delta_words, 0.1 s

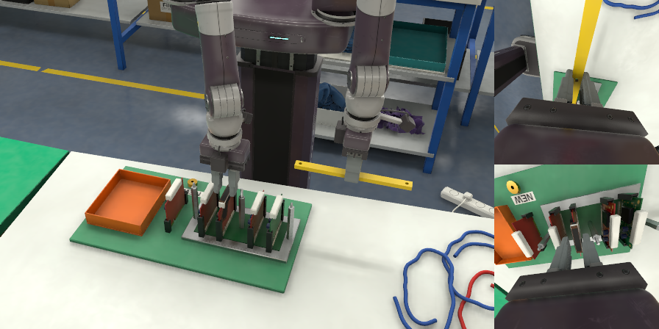R -44 789 917, -1 100 1, 96 1 -30, 25. L 222 732 898, 0 100 1, -29 1 -96, 18. Base. Camera 1678, 0 62 78, 100 0 0

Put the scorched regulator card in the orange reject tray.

R left 2 down 18 tipaway 0 L right 0 close 18 B500500500
